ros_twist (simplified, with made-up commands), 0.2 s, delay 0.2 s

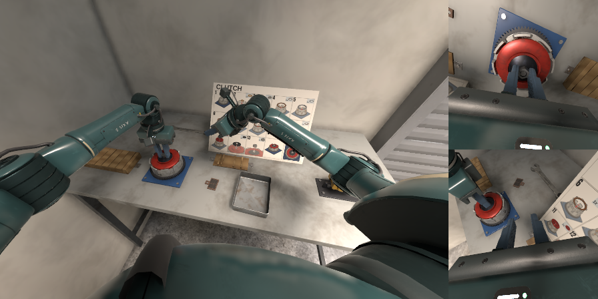R 572 -139 175, 59 48 -65, 64 -77 1, 30. L 594 49 91, 0 0 -100, 39 92 0, 19. Base. Head -19 44. Camera 107 -27 534, 68 -24 -69, -33 -94 0

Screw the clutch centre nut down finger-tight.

right_twist: {linear: {x: 0.000, y: 0.000, z: 0.000}, angular: {x: 0.00, y: 0.00, z: 0.00}}
right_gripper: {position: 0.030}
left_twist: {linear: {x: 0.000, y: -0.002, z: 0.000}, angular: {x: 0.00, y: 0.00, z: 0.26}}
left_gripper: {position: 0.034}
cmd_vel: {linear: {x: 0.000, y: 0.000}, angular: {z: 0.00}}
head: {pan: 0.00, tilt: 0.00}
